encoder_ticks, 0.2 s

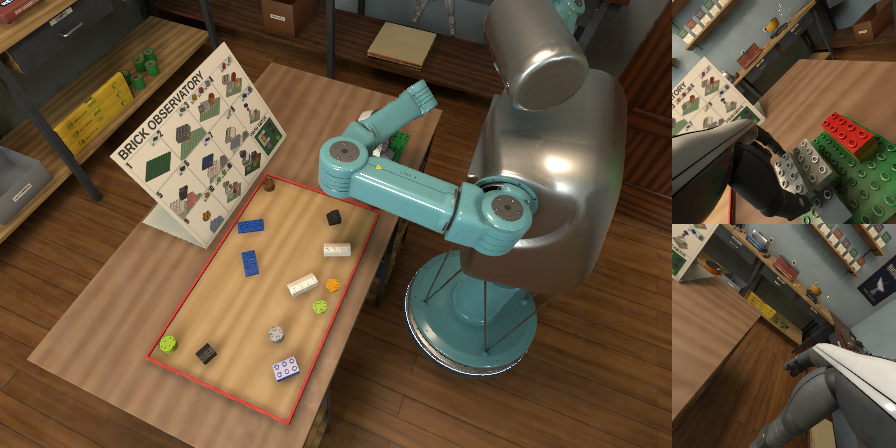R joints 128 98 -76 131 -95 91 -137, 419 -420 204, 0 0 -100, 98 -20 0, 96, tips 15 -12 123, 21 106 124, 4 106 125. L joints 110 6 -93 117 56 -98 109, 458 -45 58, -1 0 -100, -100 1 1, 39, tips 15 -9 125, 15 -82 125, 6 -45 63. Torso joints 144. Base. Camera 229 743 888, 21 -51 -83, -92 -40 1
3505,3164,1183,3539,969,3088,484,96,15,-12,123,21,106,124,4,106,125,3296,2113,986,3374,2690,928,3285,39,15,-9,125,15,-82,125,6,-45,63,144,0,0,2048

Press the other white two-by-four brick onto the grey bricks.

3505,3164,1183,3539,969,3088,484,96,15,-12,123,21,106,124,4,106,125,3293,2107,983,3368,2686,930,3285,24,16,-29,123,16,-63,123,6,-45,63,144,0,0,2048
